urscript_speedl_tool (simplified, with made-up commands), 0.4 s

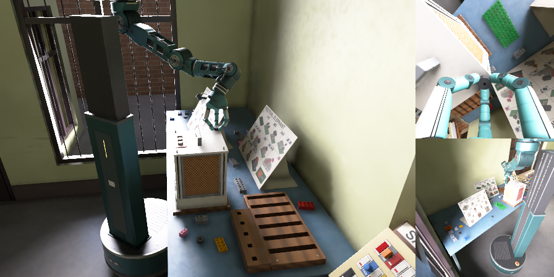R 35 509 1143, 0 100 0, 89 0 46, 23, tips 0 -20 152, 17 10 151, -17 10 152. Base. Camera 1565, 0 44 90, 100 1 0

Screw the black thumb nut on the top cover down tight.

speedl(in_tool([0.000, 0.000, 0.000, 0.00, 0.00, -0.66]), a=5)
rq_move(206)
set_thumb([0.000, -0.012, 0.002])
set_index([0.011, 0.008, 0.004])
set_middle([-0.012, 0.008, 0.004])
set_base([0.000, 0.000, 0.000])
